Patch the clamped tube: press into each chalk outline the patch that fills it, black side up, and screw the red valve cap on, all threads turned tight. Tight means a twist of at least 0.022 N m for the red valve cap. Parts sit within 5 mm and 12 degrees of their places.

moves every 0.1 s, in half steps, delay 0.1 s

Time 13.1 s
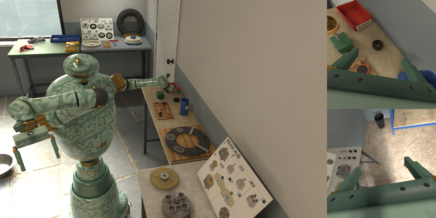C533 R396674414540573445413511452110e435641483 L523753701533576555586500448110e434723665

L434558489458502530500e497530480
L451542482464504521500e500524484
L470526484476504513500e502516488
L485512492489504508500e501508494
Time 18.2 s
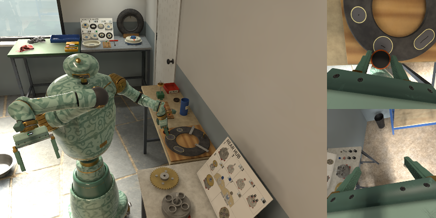C533 R396674414540573445413511452110e435641483 L520769588531595501503500400049e465736646

L512506500
L522512501
L530518500
L530520498
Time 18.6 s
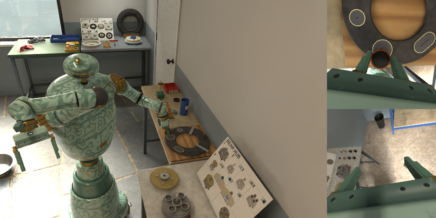C533 R396674414540573445413511452110e435641483 L524771588530595501503500400049e466737644

L524522499
L516522500e492514489
L510520501e491514491
L504516501
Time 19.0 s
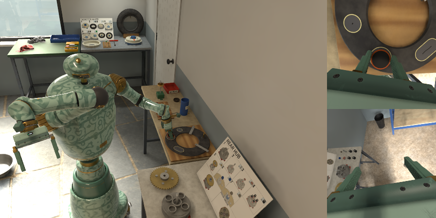C533 R396674414540573445413511452110e435641483 L528776587531595501503500400049e465739641

hold
L500502500498500500511
hold
hold
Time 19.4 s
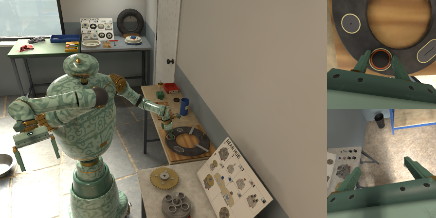C533 R396674414540573445413511452110e435641483 L528777588530595501503500400060e465740641

hold
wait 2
L500486500
L500472500
L500476500
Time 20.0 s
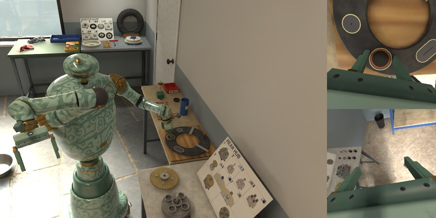C533 R396674414540573445413511452110e435641483 L528774588531595500503499400060e466739641

L500490500500500500460
L500500500500500500460
L500506500500500500460
L498512500500500500477
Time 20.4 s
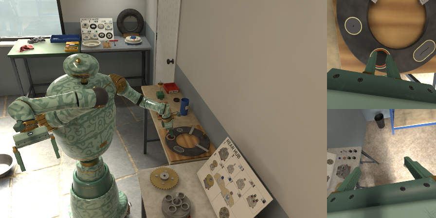C533 R396674414540573445413511452110e435641483 L528774587531595500503499400000e466738642

L498514500
L500516502
L500516500
L500514500e491510493
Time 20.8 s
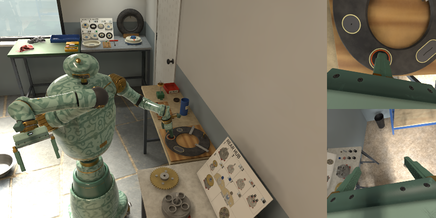C533 R396674414540573445413511452110e435641483 L528777588531595501503500400000e465739641

L500516500
L500518500
hold
hold
L498488502
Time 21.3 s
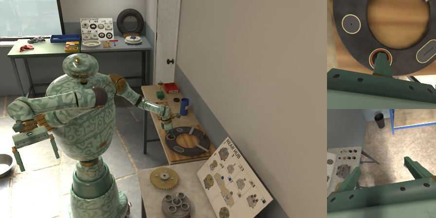C533 R395674414540573445413511452110e435641483 L528777588532595501503500400000e465740641

L495462511500500502540
L490454544500492500540e493474535
L476466578500484500540e463474551
L469486599500478500525e437478555
